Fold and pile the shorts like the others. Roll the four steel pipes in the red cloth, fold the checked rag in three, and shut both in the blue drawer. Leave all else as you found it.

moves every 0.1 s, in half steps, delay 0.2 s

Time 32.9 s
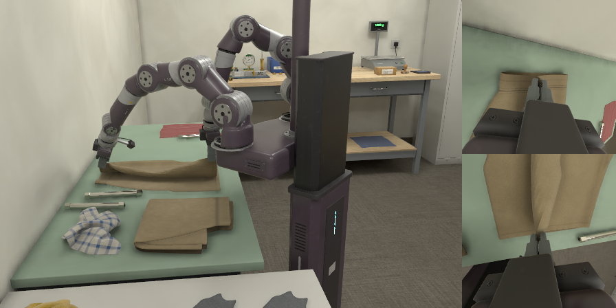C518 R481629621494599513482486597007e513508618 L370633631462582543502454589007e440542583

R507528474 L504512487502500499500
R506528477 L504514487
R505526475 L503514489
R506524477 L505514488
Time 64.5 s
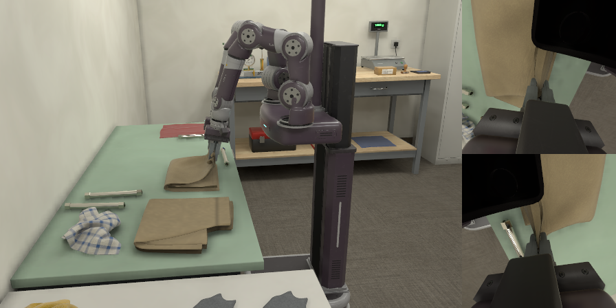C518 R478633667479598498403479492008e516513683 L480632635479598498597521508011e521514624

R520520503500500504500 L519522501
R517518502500500504500 L518518500500500504500
R513514502 L513514500
R510508502 L509508500
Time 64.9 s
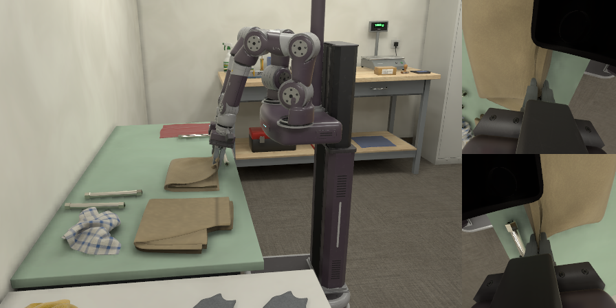C518 R482638668475597498403475492008e522520685 L484637635476597498597524508011e527520623

hold
L504500498
R501500502
hold
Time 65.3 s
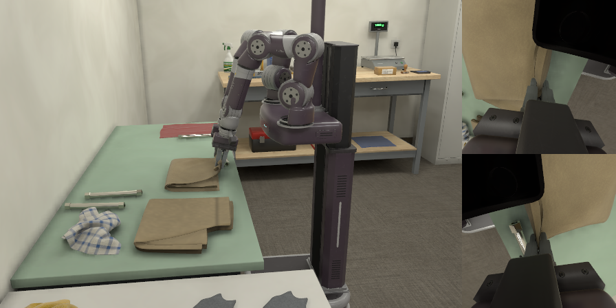C518 R484640668474597498404474492008e525522686 L486639636474597498596526508011e529523622

R503500501500500500505 L502498499498500501510e496500502
R503498501 L502500499499500498500e488494506
R504498500500500496514 L504500500500500496505
R507498501501500493500 L507500501501500493500
